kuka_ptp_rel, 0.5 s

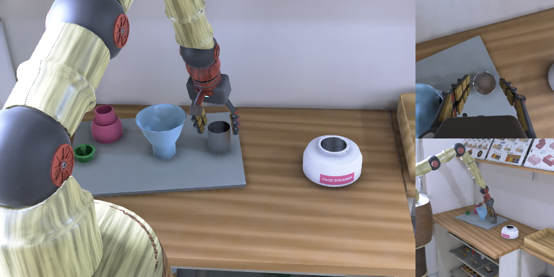R joints 8 68 -12 97 0 7 1, 769 -104 84, 34 -5 -94, -14 -99 0, 76. Torso joints 410. Base. Camera -569 -384 1013, 80 18 -58, 19 -98 -5

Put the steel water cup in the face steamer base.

PTP_REL {A1 0.07, A2 -0.05, A3 0.02, A4 0.02, A5 1.17, A6 0.10, A7 -1.69}
GRIP(47.2)
